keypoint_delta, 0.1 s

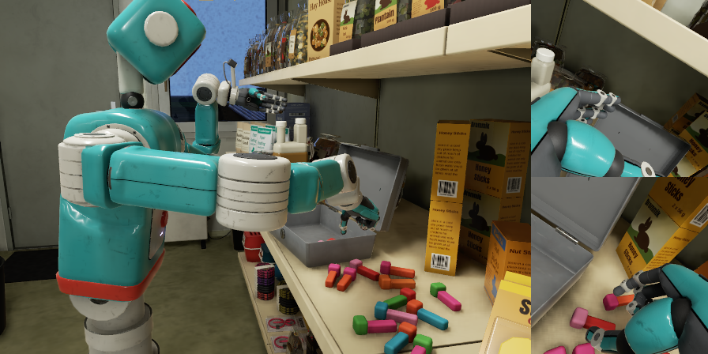R 164 243 695, -9 90 43, 94 -6 32, 22, tips 10 9 82, 10 53 83, 4 29 49, -7 27 43, -15 25 39. L 22 15 932, 79 19 -58, -57 -10 -82, 63, tips 10 8 81, 14 -69 82, 3 -70 83, -8 -70 80, -19 -69 68. Camera 340, 0 21 98, 100 0 0

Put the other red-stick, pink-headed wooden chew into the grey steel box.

R507506490501502493489501497t500500500i500500500m500500499r500500500l500500500 L500500500500500501500500501
